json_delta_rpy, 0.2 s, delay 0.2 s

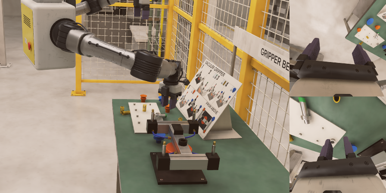R 461 -352 118, -1 0 -100, 38 -92 0, 33. L 596 245 429, 0 0 -100, 0 -100 0, 94. Camera -401 -1733 740, 44 83 -34, 89 -45 6

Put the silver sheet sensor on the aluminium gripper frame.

{"right": {"position": {"x": 16.9, "y": 41.8, "z": -12.9}, "rotation": {"roll": -0.1, "pitch": 0.0, "yaw": -5.1}}}
